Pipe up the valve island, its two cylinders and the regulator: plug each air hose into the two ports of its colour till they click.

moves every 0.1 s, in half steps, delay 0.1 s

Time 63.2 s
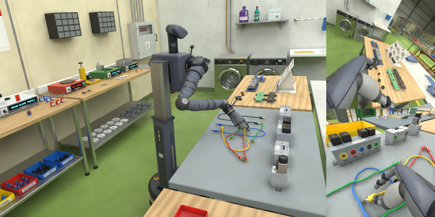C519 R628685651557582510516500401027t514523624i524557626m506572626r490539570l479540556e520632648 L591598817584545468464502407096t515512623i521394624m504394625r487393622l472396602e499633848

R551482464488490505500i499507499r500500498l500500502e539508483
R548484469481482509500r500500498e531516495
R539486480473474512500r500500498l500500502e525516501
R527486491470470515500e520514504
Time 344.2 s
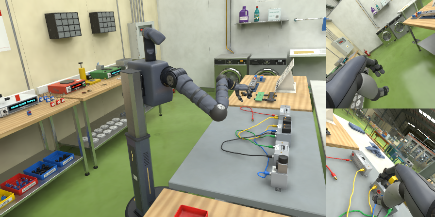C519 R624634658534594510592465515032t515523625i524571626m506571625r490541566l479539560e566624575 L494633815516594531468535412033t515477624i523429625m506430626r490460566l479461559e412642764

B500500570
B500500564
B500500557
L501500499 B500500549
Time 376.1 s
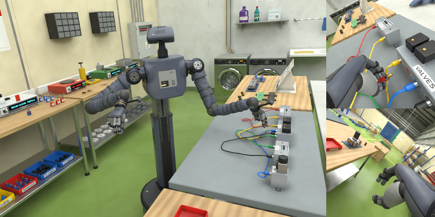C519 R432633554497594465481465408032t515523625i524571626m506571625r490541566l479539560e376624639 L653678639523597489458500409010t514464624i524439625m506439625r490457556l478458551e577657676

L527506488512498527500e536456445
L526504487511498523500e533456450
L524502488508500517500e531460460
L516502493504500510500
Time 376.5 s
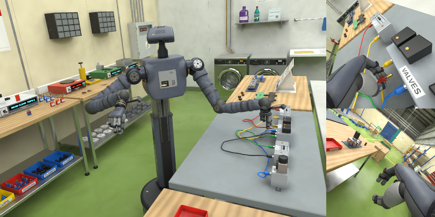C519 R432633554497594465481465408032t515523625i524571626m506571625r490541566l479539560e376624639 L658680637503600499460500408010t514464624i524439625m506439625r490457556l478458551e586648665

L506500497
hold
hold
Lt504475490i497514495m500514493
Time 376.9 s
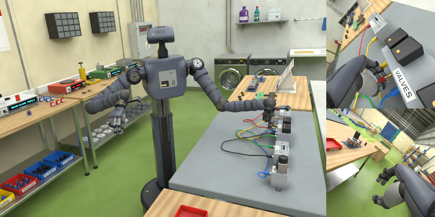C519 R432633554497594465481465408032t515523625i524571626m506571625r490541566l479539560e376624639 L660680636498600500460500409010t514464624i524439625m506439625r490457556l478458551e588645662

hold
hold
L499500501
hold
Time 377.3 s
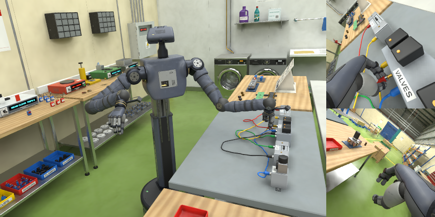C519 R432633554497594465481465408032t515523625i524571626m506571625r490541566l479539560e376624639 L660680636498600500460500409010t514465624i523440625m507439625r490457556l478458551e588645662

hold
Lt505474489m499513494
hold
L503500497
L509500495501496499500
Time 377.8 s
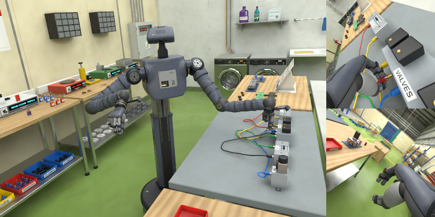C519 R432633554497594465481465408032t515523625i524571626m506571625r490541566l479539560e376624639 L660680636498600500460500409010t514465624i523440625m507439625r490457556l478458551e588645662

L516500493
L517500492
L517498492
L516498491
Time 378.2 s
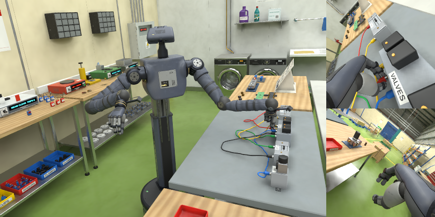C519 R432633554497594465481465408032t515523625i524571626m506571625r490541566l479539560e376624639 L663680634499600501461501408010t514465624i523440625m507439625r490457556l478458551e590642660

L516500488
L519498482
R503500497 L519498482
hold
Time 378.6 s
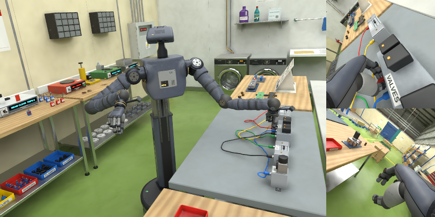C519 R432633555497594465481465408032t515523625i524571626m506571625r490541566l479539560e376624639 L665680633498600502462501408010t512464624i522440625m506439625r490457556l478458551e593638658

Lt509475489
L509500489
R503502497
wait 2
L506500495t505487496i499508497m500507497
